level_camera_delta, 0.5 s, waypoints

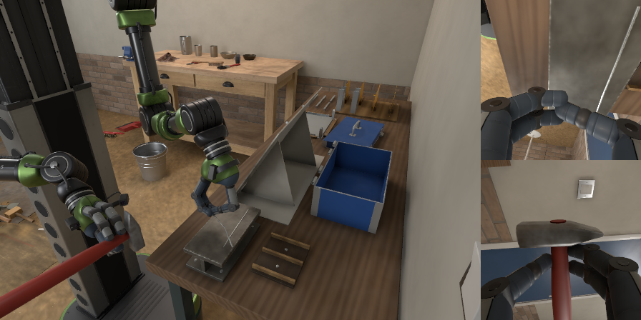R -236 391 399, 72 -10 -69, -3 -99 12, 14, tips 0 -17 145, 12 14 146, -12 14 146. L -74 459 541, -20 95 -24, 88 7 -46, 0, tips 0 3 127, 12 -2 129, -12 -3 129. Base. Camera 551, -1 50 87, 100 2 0

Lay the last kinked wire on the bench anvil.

R500499500500500500486t500526487i500475488m500478489 L502509523496503502500t500495498i500503499m500505498 B500500500
